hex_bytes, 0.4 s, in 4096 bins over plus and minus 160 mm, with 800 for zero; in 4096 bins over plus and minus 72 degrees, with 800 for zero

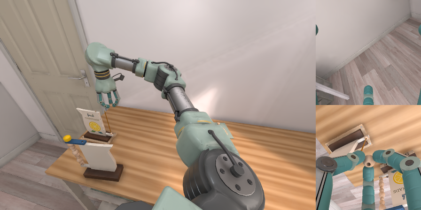R -237 327 512, -3 99 11, 33 11 -94, 15, tips 0 -14 147, 14 8 146, -15 8 147. L -566 138 -295, -83 25 50, 51 -4 86, 142, tips 0 82 147, 71 -41 147, -71 -41 147. Base. Head -56 33. Camera 1372, 0 54 84, 100 0 0

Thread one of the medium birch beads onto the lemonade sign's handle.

6E07C38737FC7ED7B6FF88008008008107FF80A8047F27FC7FC7F5804800800800000800800800800800800800800800800800800800800
